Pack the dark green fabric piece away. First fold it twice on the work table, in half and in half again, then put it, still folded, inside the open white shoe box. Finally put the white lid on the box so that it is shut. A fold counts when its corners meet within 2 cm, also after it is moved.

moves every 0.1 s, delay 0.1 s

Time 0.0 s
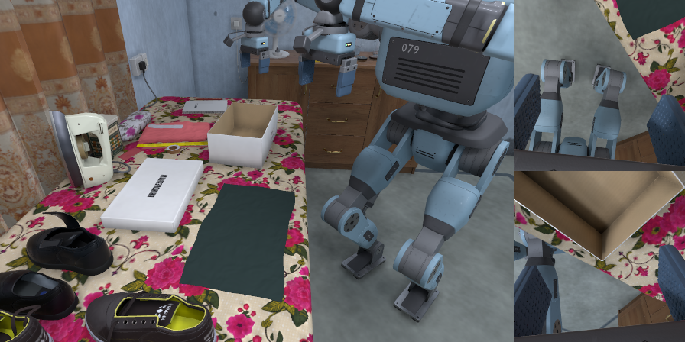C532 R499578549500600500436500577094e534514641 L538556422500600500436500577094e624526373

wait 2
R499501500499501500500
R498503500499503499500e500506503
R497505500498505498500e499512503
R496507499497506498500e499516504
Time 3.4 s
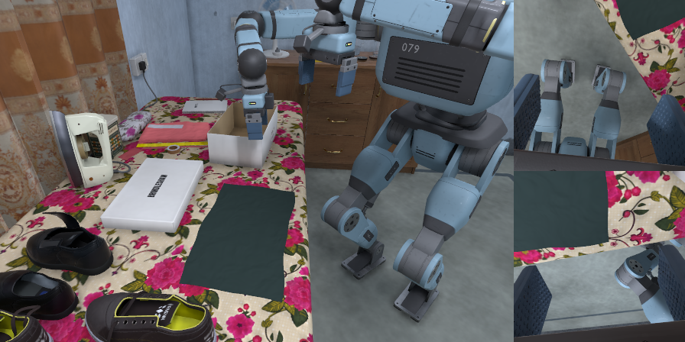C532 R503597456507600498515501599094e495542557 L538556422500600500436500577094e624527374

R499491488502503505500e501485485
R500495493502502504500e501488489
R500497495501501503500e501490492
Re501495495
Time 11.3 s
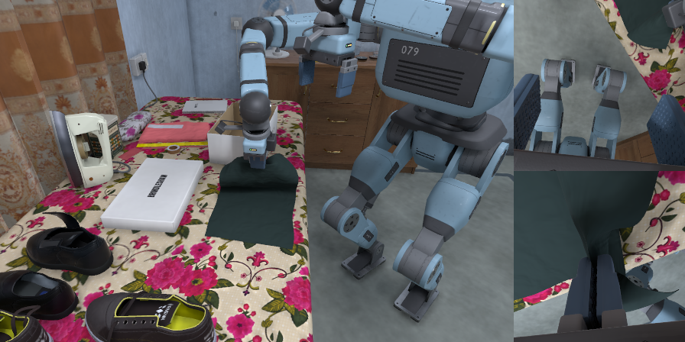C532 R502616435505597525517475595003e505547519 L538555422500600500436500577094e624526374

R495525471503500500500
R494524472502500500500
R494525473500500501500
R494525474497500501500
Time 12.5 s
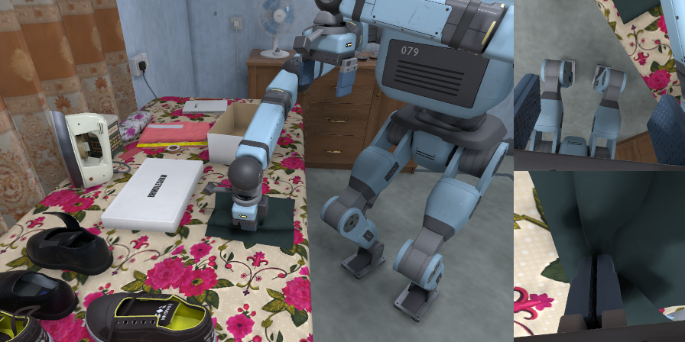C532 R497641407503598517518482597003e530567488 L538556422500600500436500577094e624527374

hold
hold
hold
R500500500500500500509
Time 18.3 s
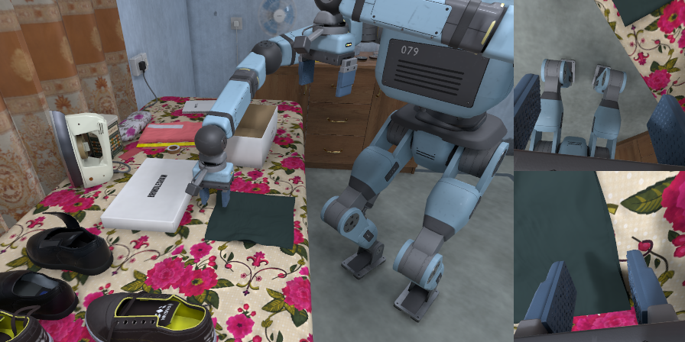C532 R474635425500600500402500518047e508560515 L538556422500600500436500577094e624527374

R500512500500500499500
R499525499500500498500
R500530500500500497500
R500526500499500498500
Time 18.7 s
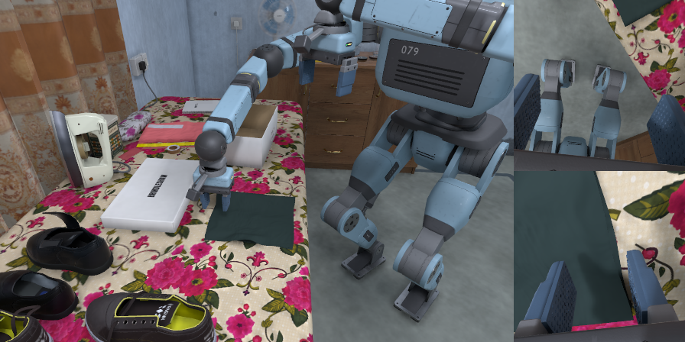C532 R474642424502600500402502518047e512566512 L538556422500600500436500577094e624527374

R500518500
R500509500500500500496
R502508500
R503508499500500499488
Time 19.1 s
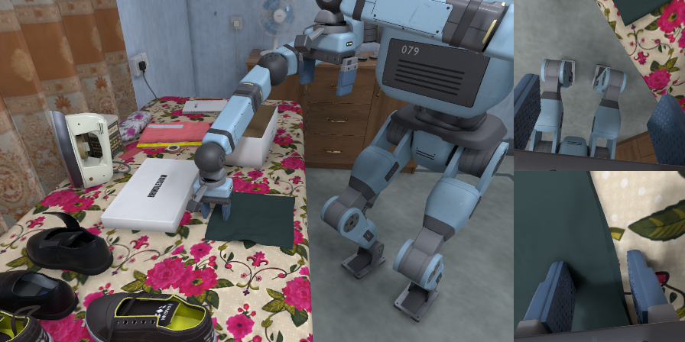C532 R474647424504600499402504518044e513569510 L539555423500600500436500577094e624526374

R504508499
R504508500500500499490
R506508499500500498490
R504508500500500499493
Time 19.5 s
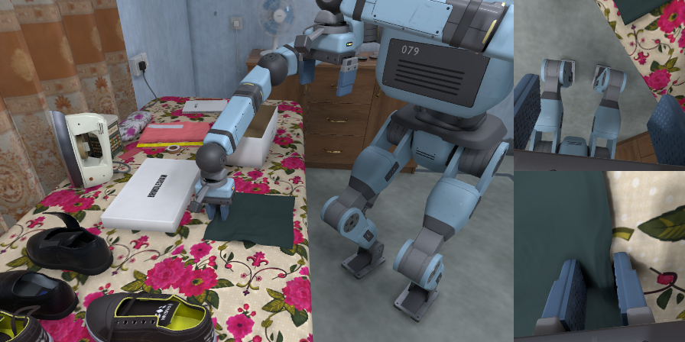C532 R476647424506600499402506518025e513569511 L539555423500600500436500577094e624527374

R506508499500500498500
R508508499500500497490
R507508499499500496493
R507508499499500495492
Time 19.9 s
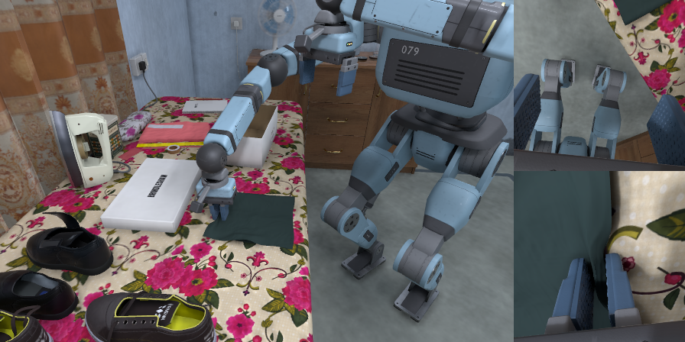C532 R478647424508600498402509518011e513570511 L539555423500600500436500577094e624527374

R506507499500500496495e501501498
R507507499
R507504499
R505501499
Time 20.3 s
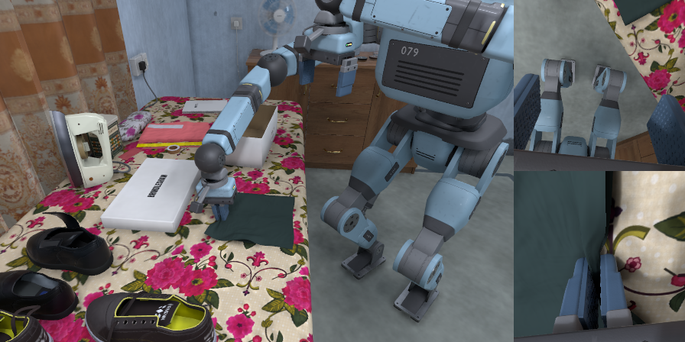C532 R479647423512599498402512518007e513569511 L538556422500600500436500577094e624527374

hold
R502501500
hold
hold
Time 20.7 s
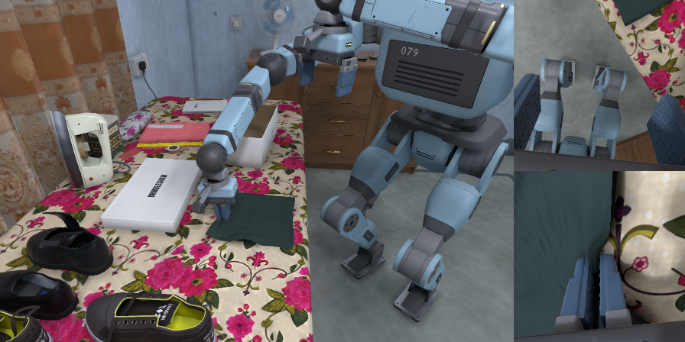C532 R480646423512599498402513518006e512569511 L538556422500600500436500577094e624527374

R504491499501500505500
R508482498502500510500
R510478498502500512490
R512479497503500513500
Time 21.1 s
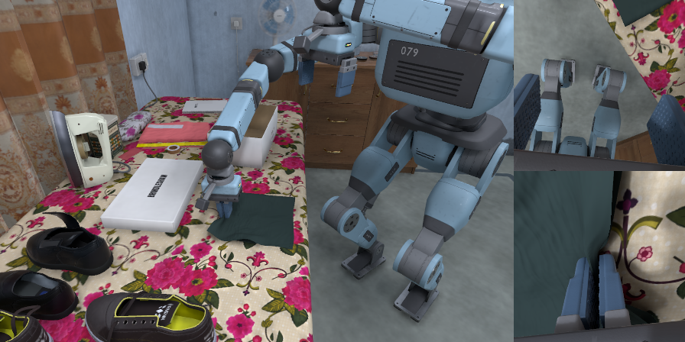C532 R482641423502600499402503518005e509563514 L538556422500600500436500577094e624527374

R514482497503500514500
R518485496503500516500e498476496
R521487496504500517500
R523489495504500517500
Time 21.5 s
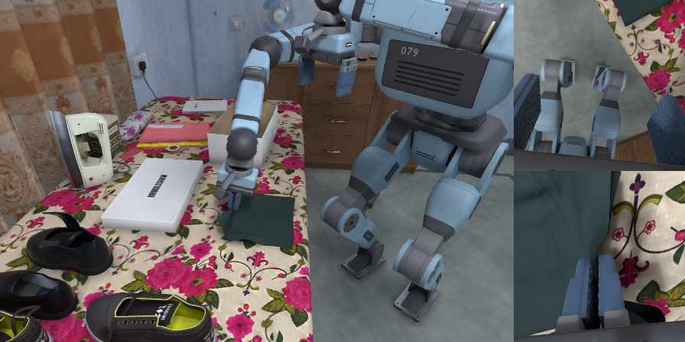C532 R489634421479598503404479518005e508553513 L538556422500600500436500577094e624527374

R524494494504500517500
R526498494504500517500
R527502494503500516500
R527505493503500515500
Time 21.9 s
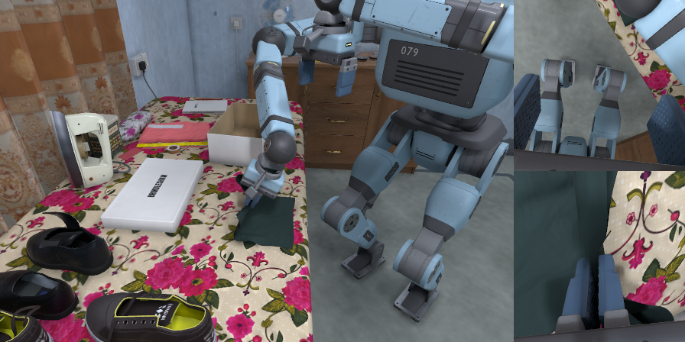C532 R501631419454589508413454516005e512549505 L538556422500600500436500577094e624527374

R526507494504500515500e519499472
R526510494503500514500
R525512494502500511500
R523514495502500508500
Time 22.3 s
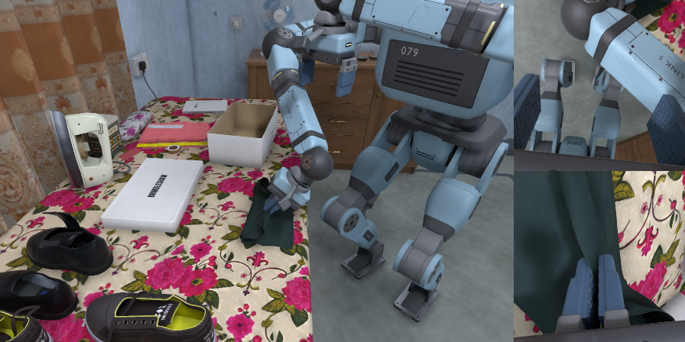C532 R512635417436576511425435514005e521550494 L538556422500600500436500577094e624527374

R520515495501500506500
R518514496501500504500
R511509498
hold
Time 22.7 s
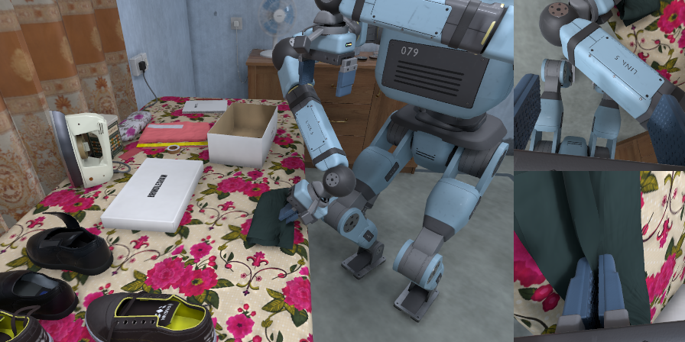C532 R521641415431571513430429513005e526555489 L538556422500600500436500577094e624527374

hold
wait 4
R500500500500500500510
hold
hold
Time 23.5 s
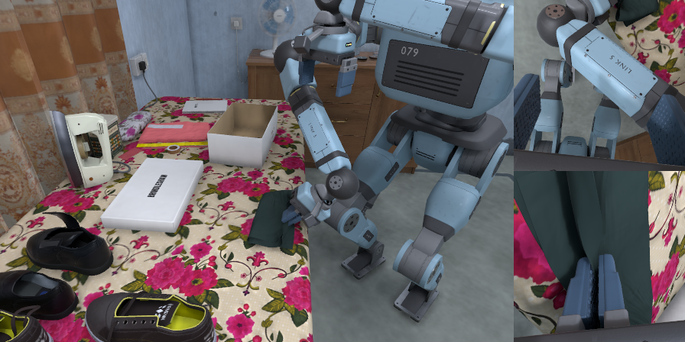C532 R521642415431571513430430513005e526555489 L538556422500600500436500577094e624527374

hold
hold
hold
R501497500500500500509
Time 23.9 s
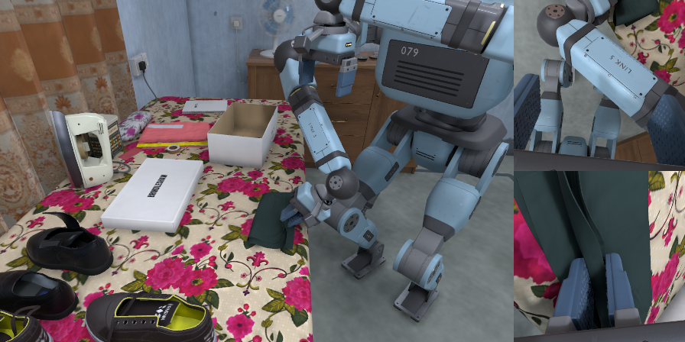C532 R521642415431571513430430513015e526555489 L538556422500600500436500577094e624527374

R506491499
R510486498500500500508
R511485497e502487497
R508485497499500496514
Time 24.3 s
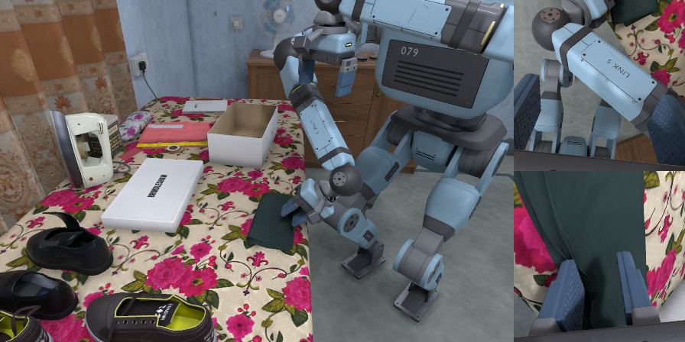C532 R524637415431571513430430513032e526551488 L538556422500600500436500577094e624527374

R501486498497500487500
R495488499496500480512
R490489499495500476500
R488490499495500474511
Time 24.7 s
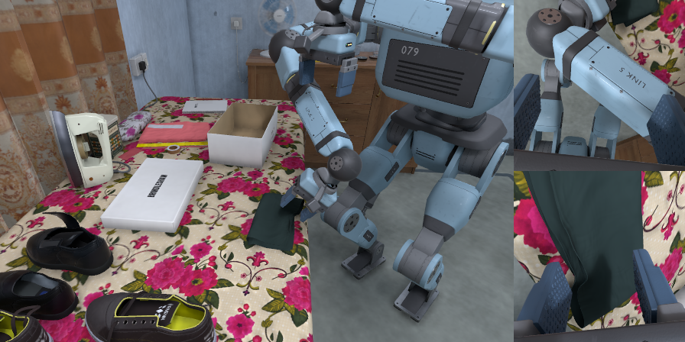C532 R524631414448585509416447515058e518549497 L538556422500600500436500577094e624527374

R487490499495500474500
R488490499495500474511
R488490499495500475500e487509523
R490491500495500480500e491508515
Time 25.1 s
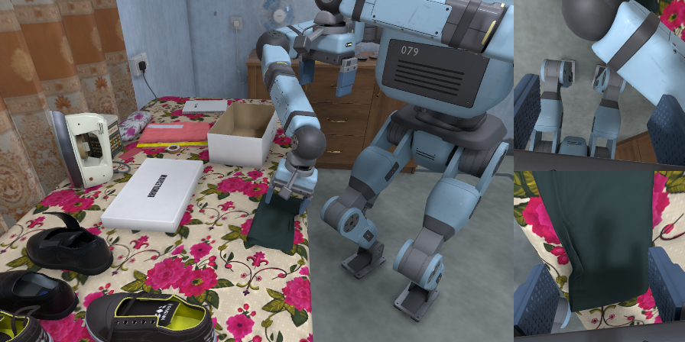C532 R519626413486599503403486518080e511553508 L538556422500600500436500577094e624527374

R495495500497500489500e495505510
hold
hold
hold
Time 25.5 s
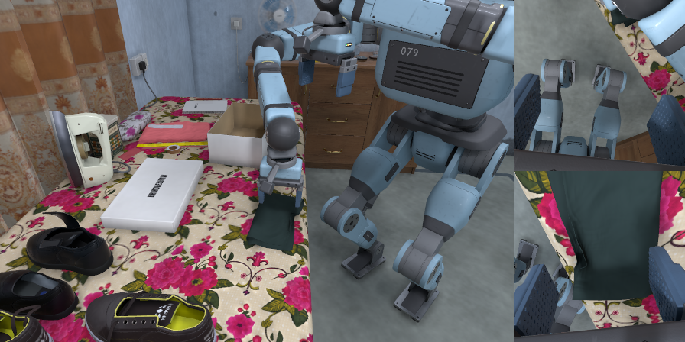C532 R517625413501600499402501518080e510554510 L538556422500600500436500577094e624527374

R503506513501500501490
R506512527501500500475
R508516537500500500500
R509518542500500500481
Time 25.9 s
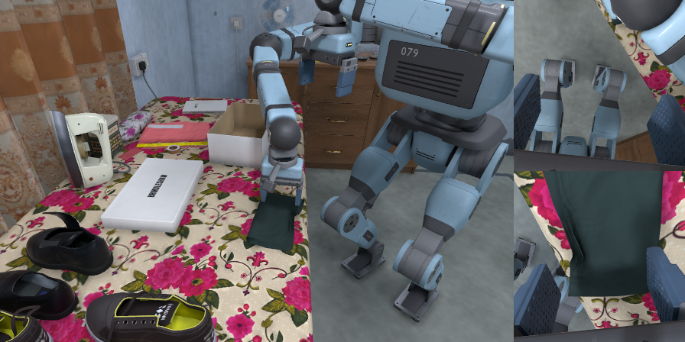C532 R518628421500600500402500518056e505555519 L538556422500600500436500577094e624527374

R509521537e489503530
R506522528
R504523516
R502523507
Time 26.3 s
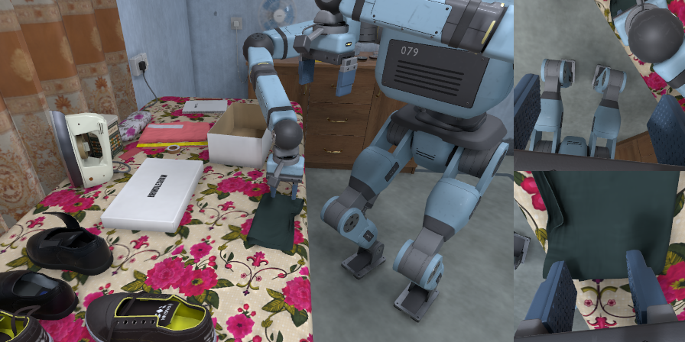C532 R521637435500600500402500518046e502559528 L538556422500600500436500577094e624527374

R500522502
R498518502500500500497
R495510505
R493501506
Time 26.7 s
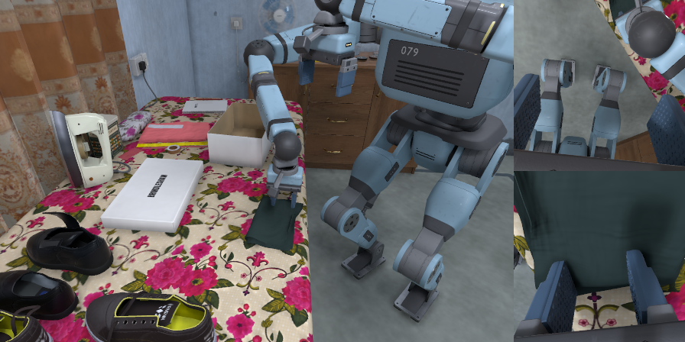C532 R521646437500600500402500518044e503563529 L538556422500600500436500577094e624527374

R494489504
R496479499500500500497e497487501
R496477490e499485495
R493481480500500500495
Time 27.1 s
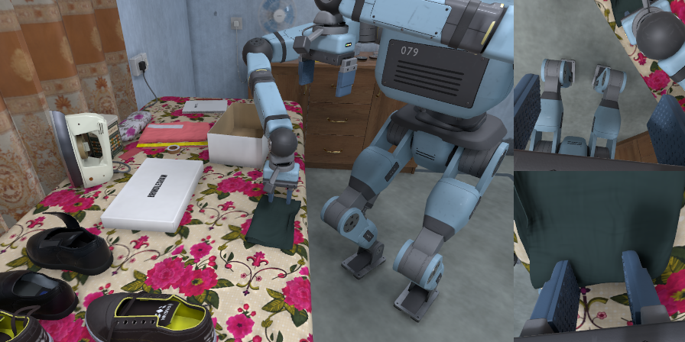C532 R518640437500600500402500518040e502558529 L538556422500600500436500577094e624527374

R488489467
R484497458500500500494
R483500454
R484500455500500500496e523505457
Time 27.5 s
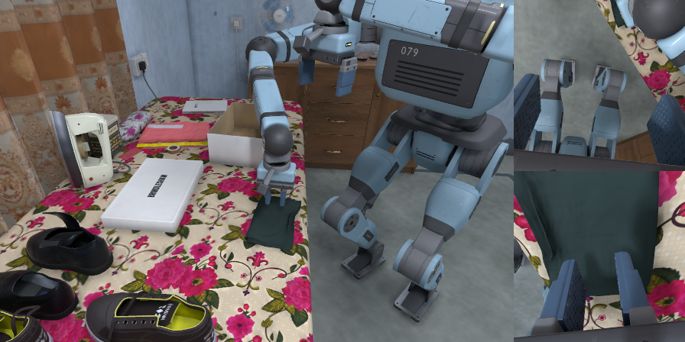C532 R513636422500600500402500518029e508560515 L538556422500600500436500577094e624527374

R487500463
R490500473
R495501486
hold
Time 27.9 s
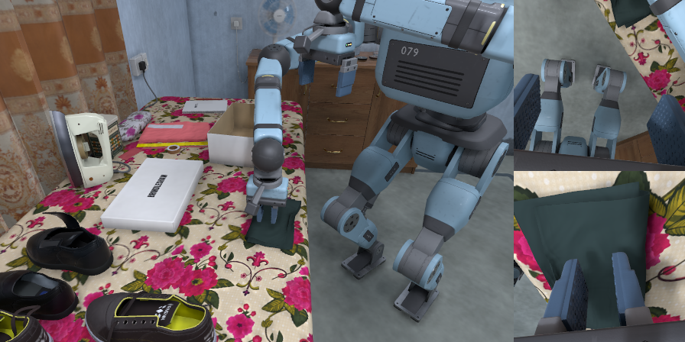C532 R508636407501600501402500518025e516562503 L538556422500600500436500577094e624527374

R499500500
hold
R500500500
hold
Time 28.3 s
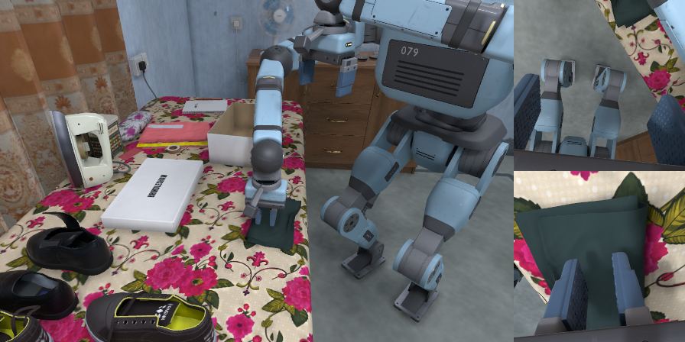C532 R508636407500600500402500518025e516562503 L538556422500600500436500577094e624527374

R499506499
R498515496
R499521495
R499521495
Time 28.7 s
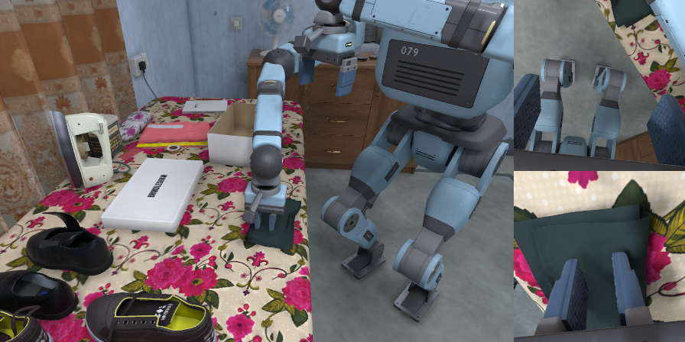C532 R508641406500600500402500518025e519565500 L538556422500600500436500577094e624527374

R501517496
R506509497
R510503497
R512502497
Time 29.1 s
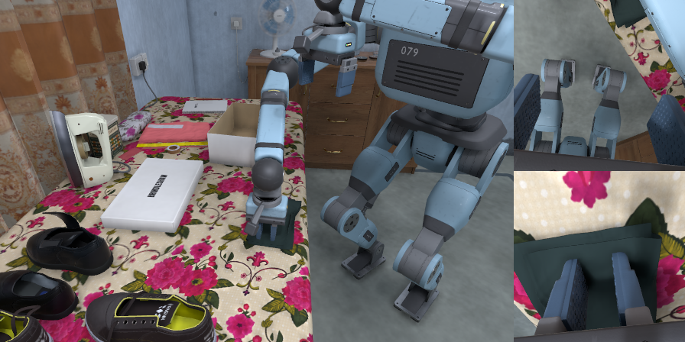C532 R510646404500600500402500518025e521568498 L538556422500600500436500577094e624527374

R510502498
Re500497499
hold
hold
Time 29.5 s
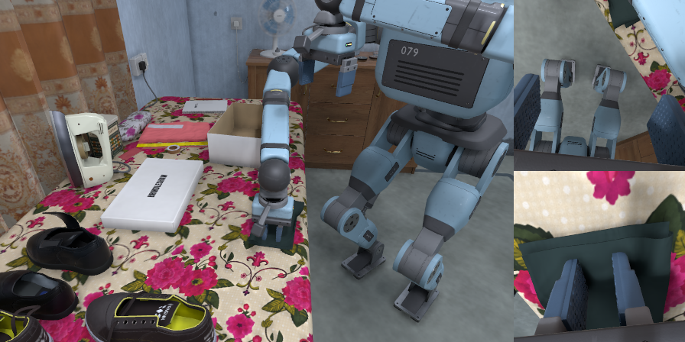C532 R512646404500600500402500518025e521567498 L538556422500600500436500577094e624527374

hold
R500502501500498500500
R500502502500497500500
R500502502500497500500
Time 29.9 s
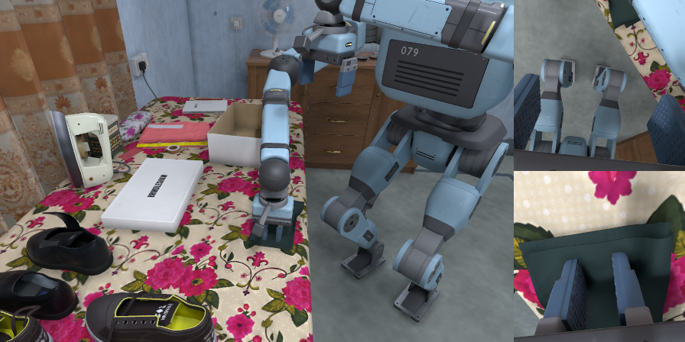C532 R512646404500600500401500515025e521567498 L538556422500600500436500577094e624527374

R499502502500496500500
R499502503500496499500
R499502503501497499500
R499502503501498500500
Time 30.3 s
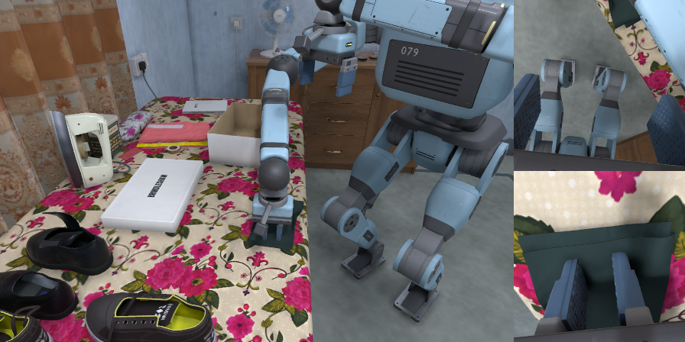C532 R512646404500600500401500510025e521567499 L538556422500600500436500577094e624527374

hold
hold
hold
R501499498
R502494496
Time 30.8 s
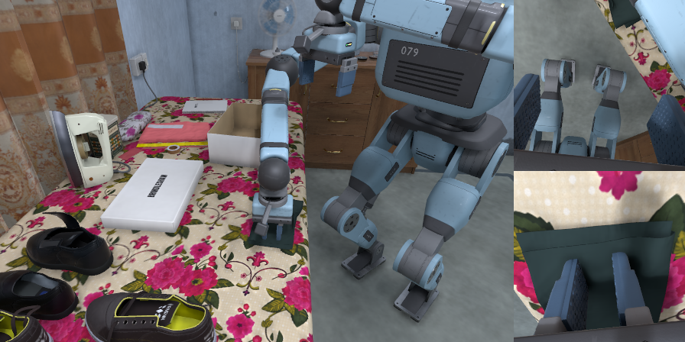C532 R512646404500600500400500509025e521567499 L538556422500600500436500577094e624527374

R503485500
R505477508500500500507
R510482523500502500500
R515492537500503500514e474487536
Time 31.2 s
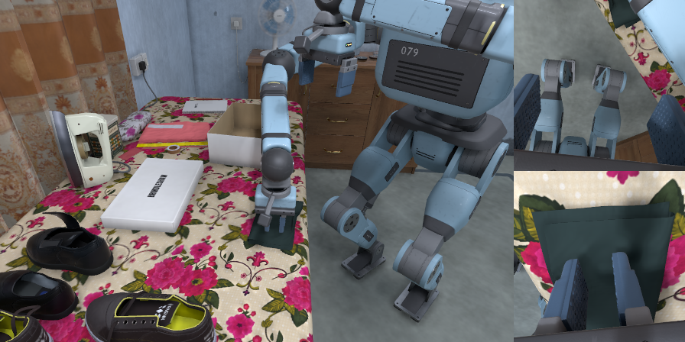C532 R515638409500600500401500511032e515563505 L538556422500600500436500577094e624527374

R518497545500504500500e474488541
R519499547500504499505e477491541
R518502543500503499500
R515506537501503500500
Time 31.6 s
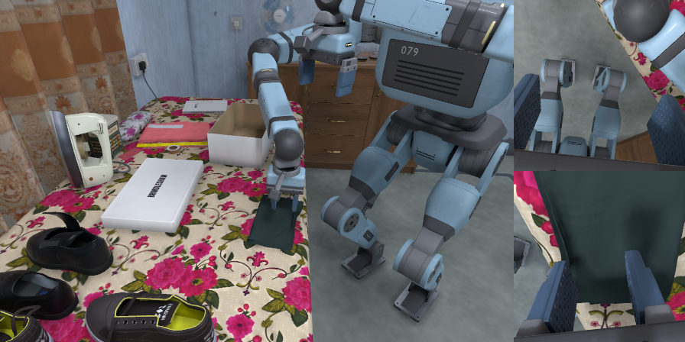C532 R522638428500600499401500516044e505559522 L538556422500600500436500577094e624527374

R510514524
R504520511
R499518505
R496513505
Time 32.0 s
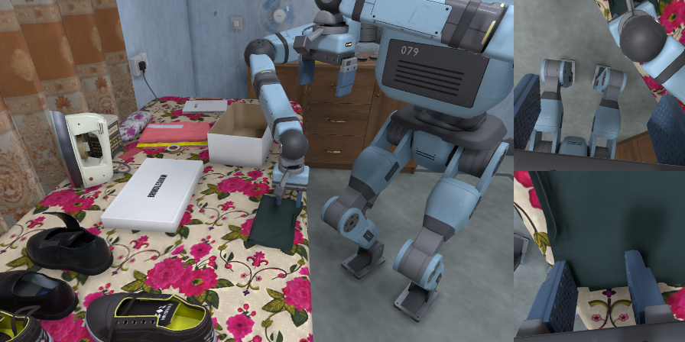C532 R525645435500600500402500518044e503562526 L538556422500600500436500577094e624527374

R492507507
R491503507e497498507
R494502505e498497504
R497502502
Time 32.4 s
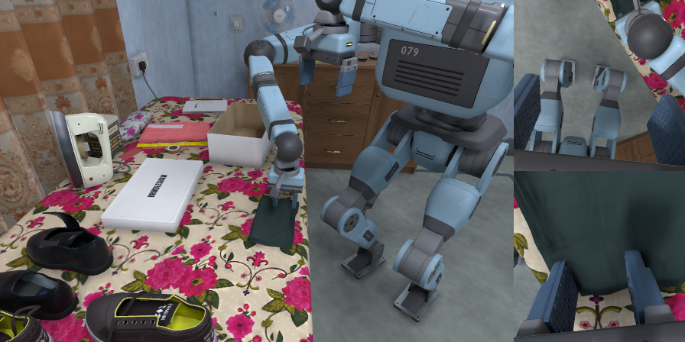C532 R522646438500600500402500518044e503562528 L538556422500600500436500577094e624527374

hold
hold
R498489500
R496478497500500500505
R488479487
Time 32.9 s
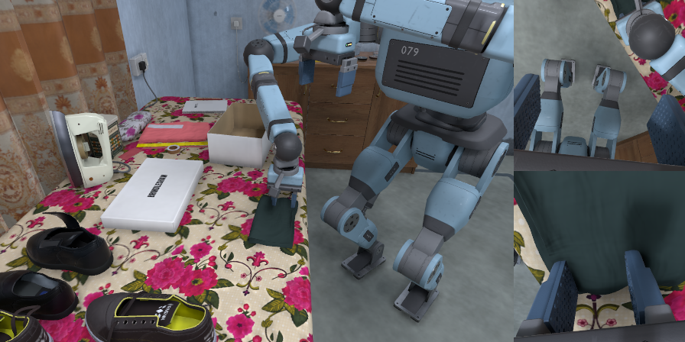C532 R521642438500600500402500518044e502560529 L538556422500600500436500577094e624527374

R478487476500500500509
R470493467e509498475
R467498464500500500503e513501469
R471498469e513503473
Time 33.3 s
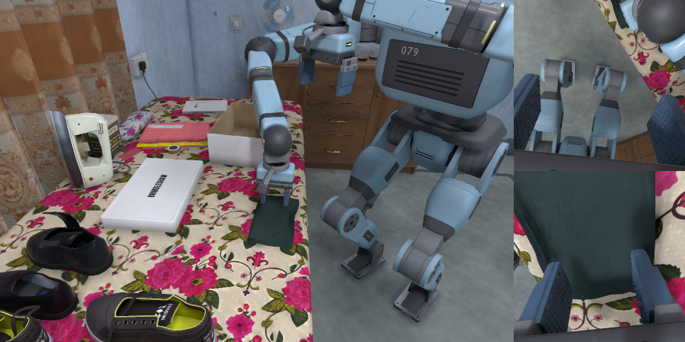C532 R511637426500600500402500518056e506559519 L538556422500600500436500577094e624527374

R479499477e512504478
R489499488
R497500496
hold
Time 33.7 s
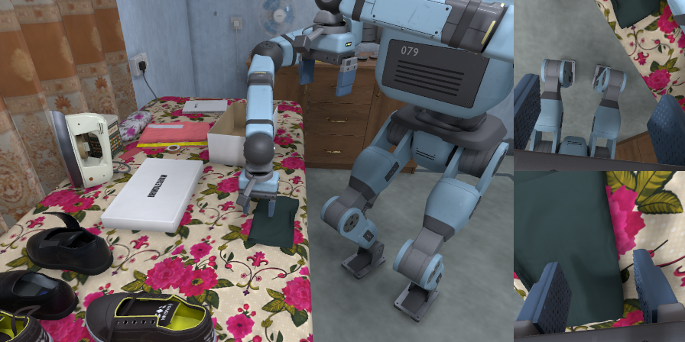C532 R503637418500600500402500518056e509560513 L538556422500600500436500577094e624527374

hold
R500510500499500498500
R500519500499500497500
R500522501499500497500
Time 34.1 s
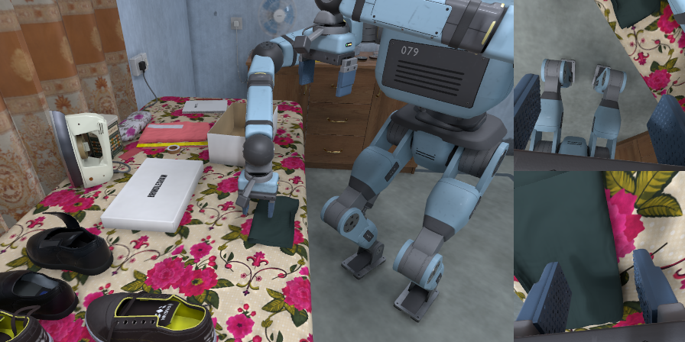C532 R503640418502600500402502518056e510564513 L538556422500600500436500577094e624527374

R499519500499500497500
R500514500
R501508500500500499494
R503506500
